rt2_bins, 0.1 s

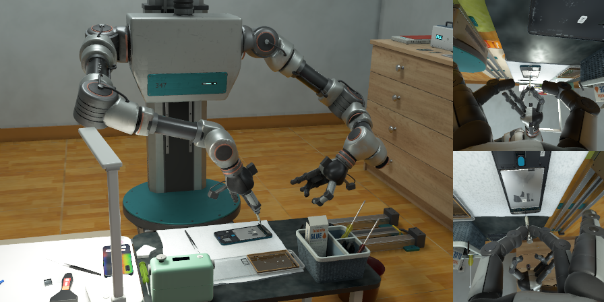R 475 130 89, -13 48 -87, -98 -17 6, 0, tips 0 -10 144, 23 87 141, 0 7 146, -23 87 141. L 455 307 90, 3 -69 -73, 100 3 2, 39, tips 0 29 129, 23 -103 129, 0 -28 131, -23 -99 132. Camera 1861 -316 748, -92 24 -32, 24 97 2

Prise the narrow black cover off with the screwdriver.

0 128 128 128 129 127 128 255 128 128 128 128 128 128 128 128 128 128 128 128 130 123 126 132 128 119 179 128 128 128 128 128 128 128 128 128 128 128 128
